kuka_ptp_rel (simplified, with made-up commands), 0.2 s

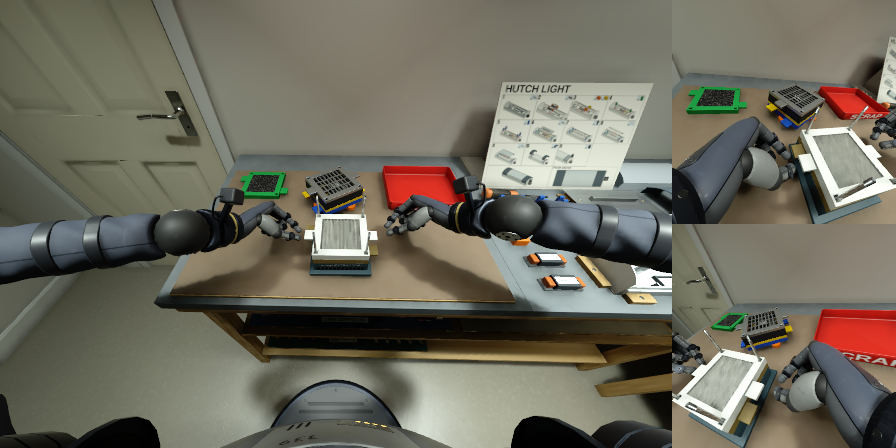R joints 105 69 -117 129 63 -24 89, 467 -127 80, -6 71 -70, 100 5 -4, 0, tips 15 36 125, 16 58 125, 7 44 75, -10 40 66, -21 39 59. L joints 93 65 -107 133 39 -34 114, 461 92 71, 1 -72 -69, -100 -4 3, 1, tips 15 -35 124, 16 -57 126, 6 -44 75, -10 -40 66, -21 -39 59. Torso joints 618. Base. Head 0 48. Camera 128 0 468, 67 0 -74, 0 -100 0

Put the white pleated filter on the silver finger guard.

R: PTP_REL {A1 -8.02, A2 0.85, A3 8.14, A4 4.26, A5 -9.96, A6 -6.13, A7 9.75}
R: GRIP(0.4)
R: SET_thumb({thumb_x -0.1, thumb_y 0.5, thumb_z -1.0})
R: SET_index({index_x 0.2, index_y -3.4, index_z 0.0})
L: PTP_REL {A1 2.41, A2 -0.07, A3 -1.61, A4 -0.03, A5 4.64, A6 1.79, A7 -3.90}
L: SET_thumb({thumb_x 0.1, thumb_y 1.8, thumb_z 0.0})
L: SET_index({index_x -0.6, index_y 1.8, index_z 0.1})
L: SET_ring({ring_x 0.0, ring_y 0.0, ring_z -1.0})
SET_torso({t1 -8.1})
